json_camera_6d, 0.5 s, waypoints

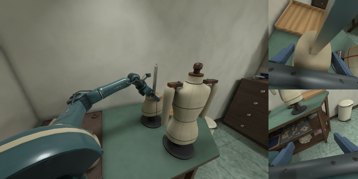R 428 426 71, -12 3 99, 99 5 12, 110. L 135 47 647, 67 53 52, 38 36 -85, 100. Base. Head 44 23. Camera 1230, 0 -92 -39
{"right": {"position": [0.428, 0.426, 0.071], "rotation": [0.042, -0.998, 0.039, 0.992, 0.046, 0.117], "gripper": 0.110}, "left": {"position": [0.135, 0.047, 0.647], "rotation": [0.642, -0.766, -0.039, 0.378, 0.361, -0.853], "gripper": 0.100}, "base": [0.000, 0.000, 0.000], "head": [0.763, 0.399]}

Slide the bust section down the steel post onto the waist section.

{"right": {"position": [0.428, 0.426, 0.071], "rotation": [0.042, -0.998, 0.039, 0.992, 0.046, 0.117], "gripper": 0.110}, "left": {"position": [0.094, -0.004, 0.608], "rotation": [0.643, -0.764, -0.040, 0.376, 0.361, -0.853], "gripper": 0.100}, "base": [0.000, 0.000, 0.000], "head": [0.763, 0.399]}
